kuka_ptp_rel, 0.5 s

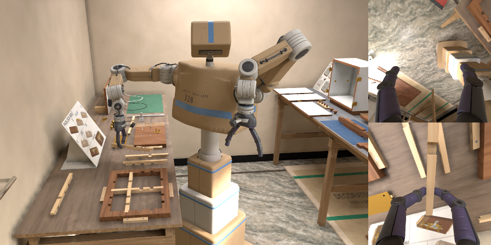R joints 90 69 -108 119 -74 -9 112, 282 -405 96, 0 1 -100, 89 46 0, 9, tips 0 -12 145, 0 13 146. L joints -12 140 16 129 -53 34 -116, 282 372 311, 0 0 -100, 0 -100 0, 126, tips 0 75 146, 0 -74 147. Torso joints 577. Base. Camera 1291 970 849, -70 -63 -35, -66 75 -1

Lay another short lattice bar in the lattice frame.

R: PTP_REL {A1 0.01, A2 0.95, A3 -0.04, A4 0.80, A5 0.14, A6 -0.32, A7 -0.21}
R: GRIP(0.0)
L: PTP_REL {A1 1.00, A2 -0.15, A3 0.20, A4 1.21, A5 -0.14, A6 -0.03, A7 0.83}
SET_base({forward 69.5, left 50.8, turn_left 10.07})
